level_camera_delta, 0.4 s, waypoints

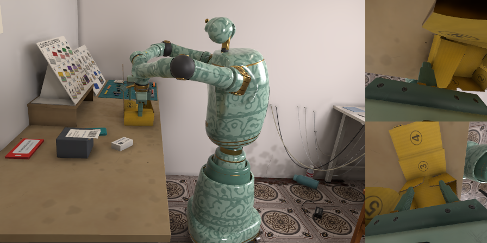R -210 448 1590, 0 100 -1, 98 0 18, 64. L -163 457 1359, -2 99 14, -18 -14 97, 0. Base. Camera 528, 3 33 94, 100 -9 0

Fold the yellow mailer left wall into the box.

R500511501501500500501 L500503482519500503500 B500500500
